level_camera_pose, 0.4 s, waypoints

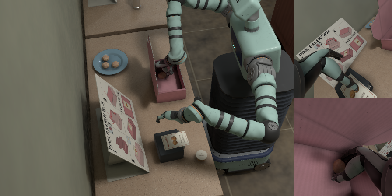R -2 1473 1293, 4 100 -1, -86 4 51, 56, tips 13 5 105, 18 74 105, 3 74 105. L 30 1314 883, -7 97 23, 98 10 -14, 81, tips 13 10 103, 18 -89 104, 3 -90 105. Base. Camera 1496, -4 79 61, 100 6 0
R500868573504600499414504551056t500500500i500500500m500500500 L507829471493597523598510486081t500500500i500500500m500500500 B500500500

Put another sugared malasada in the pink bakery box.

R500860573504600499414504551056
